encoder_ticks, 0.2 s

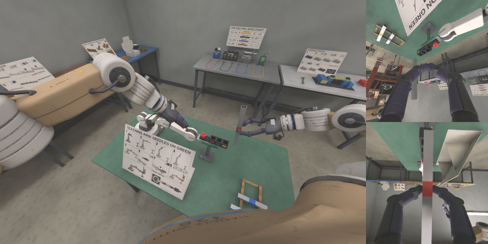R joints 109 111 -121 119 -36 20 -32, 336 -405 348, 60 57 -56, -69 72 0, 13, tips 0 -14 145, 0 15 146. L joints 92 -12 -81 58 -63 9 -15, 408 -167 396, 1 -60 -80, 100 5 -2, 0, tips 0 8 146, 0 -1 145. Torso joints 730. Base. Camera 89 -34 761, 65 -25 -72, -36 -93 0
3293,3316,674,3399,1638,2281,1687,13,0,-14,145,0,15,146,3095,1908,1126,2703,1328,2148,1880,0,0,8,146,0,-1,145,730,0,0,2048

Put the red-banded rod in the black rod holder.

3303,3206,500,3370,1906,2259,1723,0,0,13,128,0,-26,119,3093,1909,1126,2705,1329,2147,1879,0,0,-21,127,0,36,115,731,0,0,2048
